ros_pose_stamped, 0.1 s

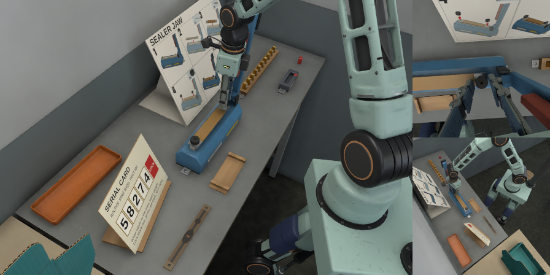R 301 -400 116, -1 -1 -100, -23 -97 1, 34. Base. Camera 359 462 841, -1 -69 -72, -99 -7 8
pose: {position: {x: 0.3015, y: -0.3998, z: 0.1159}, orientation: {x: 0.993, y: -0.117, z: -0.003, w: 0.005}}
gripper: {position: 0.0338}
base: {forward: 0.0000, left: 0.0000, turn_left: 0.000}

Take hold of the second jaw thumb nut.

pose: {position: {x: 0.3011, y: -0.3999, z: 0.1156}, orientation: {x: 0.993, y: 0.122, z: -0.003, w: 0.001}}
base: {forward: -0.0001, left: 0.0003, turn_left: 0.000}
